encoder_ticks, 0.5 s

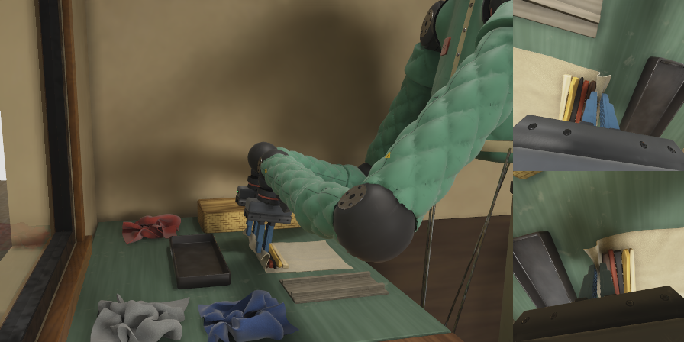R joints 14 27 -35 115 27 -100 -62, 621 -148 56, 15 4 -99, -96 -23 -15, 7. L joints 45 28 -79 111 40 -93 1, 593 -15 54, 15 4 -99, 96 24 15, 8. Torso joints 824. Base. Camera 600 1159 467, 1 -98 -18, -100 -1 1
2203,2360,1652,3352,2356,916,1347,7,2556,2363,1150,3309,2499,993,2064,8,824,0,0,2048

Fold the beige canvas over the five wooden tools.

2167,2383,1654,3398,2322,966,1359,6,2552,2361,1124,3343,2427,975,2101,6,824,0,0,2048
